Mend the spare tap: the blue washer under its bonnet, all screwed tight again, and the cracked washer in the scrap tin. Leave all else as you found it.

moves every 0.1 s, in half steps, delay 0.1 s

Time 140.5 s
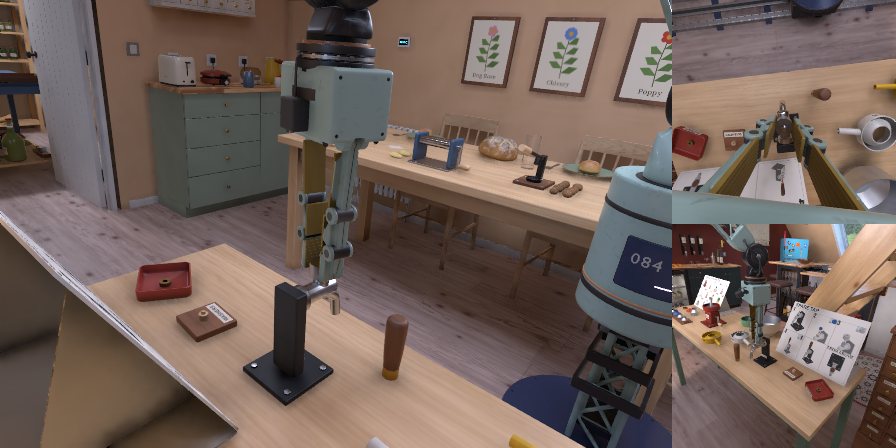C523 R500566383500600500547500412033e582406422

R500500500500586500500
R500500500500586500500
R500500500500586500500
R500500500500586500500
R500500500500588500500
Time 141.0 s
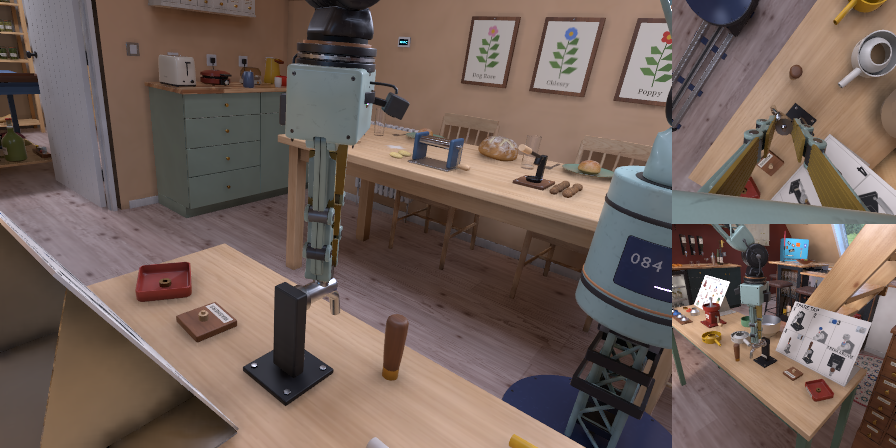C523 R500566383500600500472500404033e582406422

R500500500500588500500
R500500500500586500500
R500500500500586500500
R500500500500586500500
R500500500500588500500
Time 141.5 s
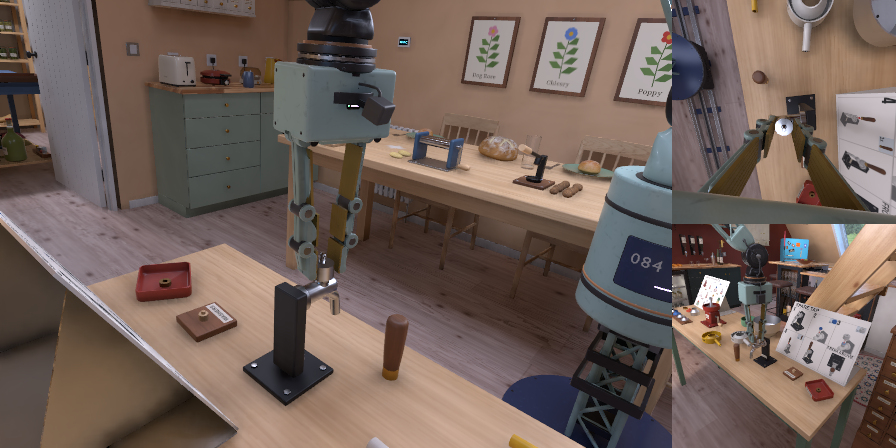C523 R500567383500600500416500445033e582406422

R500500500500588500500
R500500500498586499500
R500500500500564500500
R500500500500532500500
hold
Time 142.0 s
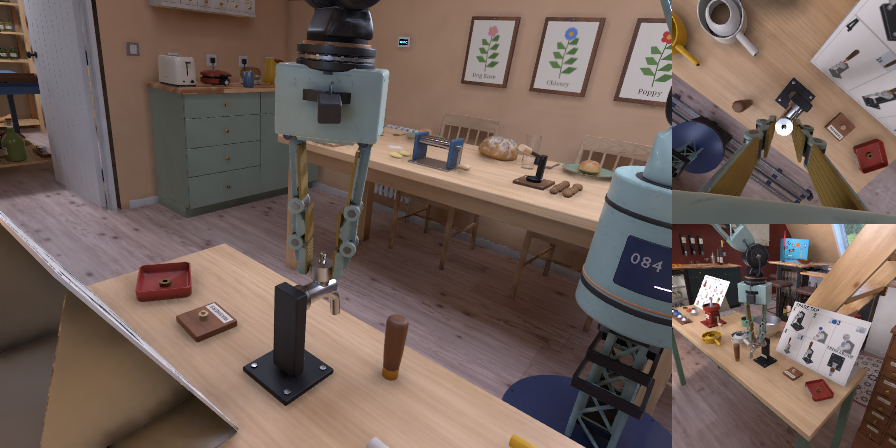C523 R500567383500600500403500523033e582406422

hold
R500500500500498500512
hold
hold
hold
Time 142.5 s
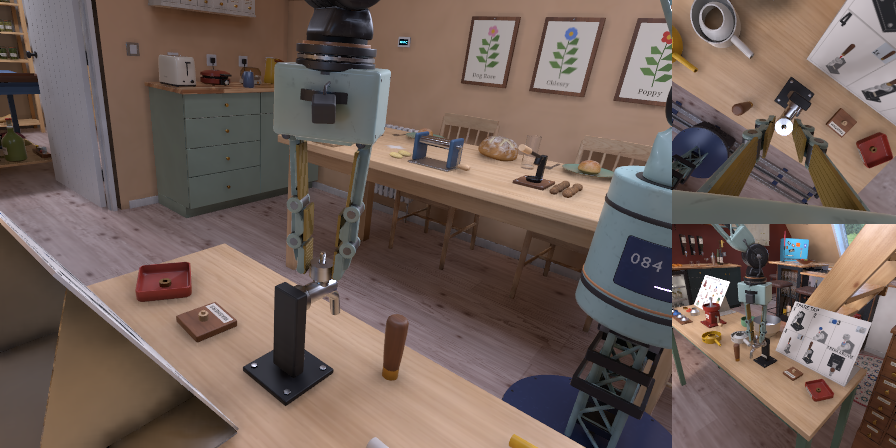C523 R500567383500600500403500526042e582406421

hold
R500500500500480500500
R500500500500446500500
R500500500500424500500
R500500500500416500500
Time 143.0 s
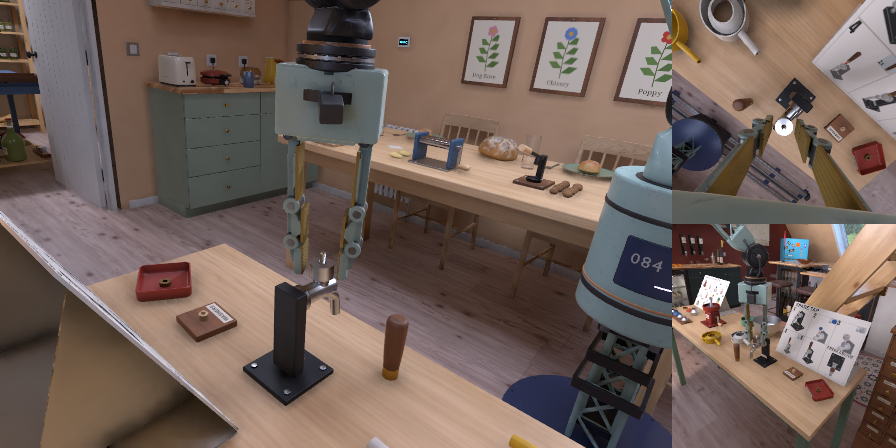C523 R500567383500600500401500516045e582406421

R500500500500416500500
R500500500500416500500
R500500500500416500500
R500500500500416500500
R500500500500416500500
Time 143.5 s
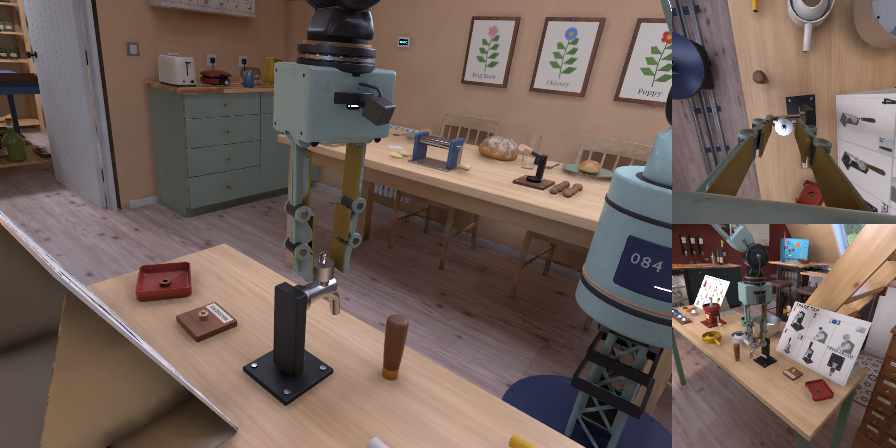C523 R500567383500600500421500438045e582406422

R500500500500416500500
R500500500500416500500
R500500500500416500500
R500500500500416500500
R500500500500416500500
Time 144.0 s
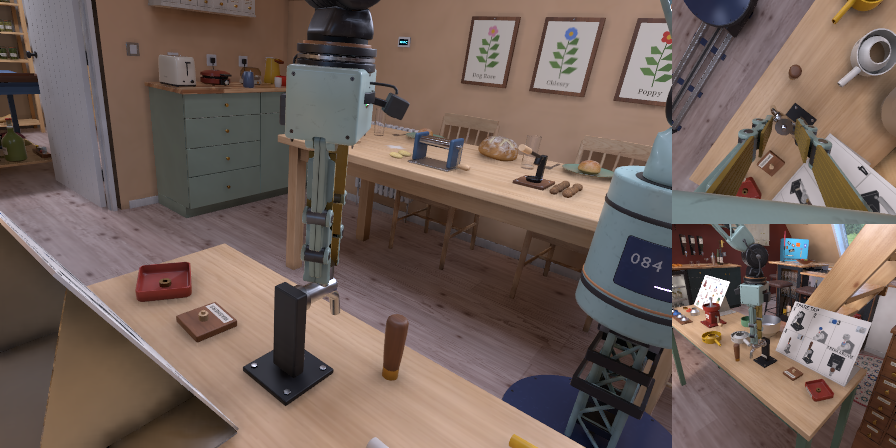C523 R500567383500600500486500401045e582406422

R500500500500416500500
R500500500502416501500
R500500500502414501500
R500500500500416500500
R500500500500416500500
